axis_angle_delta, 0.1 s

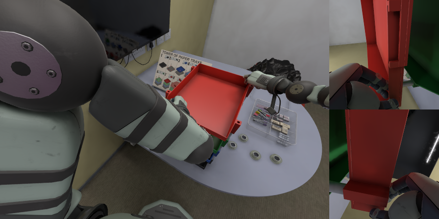R 663 -273 361, 78 -15 -61, 37 89 26, 8, tips 12 26 104, 20 45 106, 5 49 105, -9 35 48. L 460 55 337, 41 58 -71, -89 41 -18, 9, tips 12 -26 104, 20 -46 106, 5 -49 105, -8 -35 48. Base. Camera 132 13 707, 65 13 -75, 19 -98 0

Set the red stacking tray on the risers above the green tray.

right position: -0.1 -0.1 1.7; rotation: 0.62 0.78 0.02 0.4; gripper: 3.1; thumb: 0.0 -1.0 0.1; index: 0.0 1.5 -0.1; middle: 0.0 1.1 0.0; ring: 0.0 -0.1 0.5
left position: 0.2 0.0 2.5; rotation: -0.79 0.61 -0.06 0.4; gripper: 2.7; thumb: 0.0 0.7 0.0; index: 0.0 -1.3 -0.1; middle: 0.0 -0.9 0.0; ring: 0.0 0.1 0.5
base: 0.0 0.0 0.0
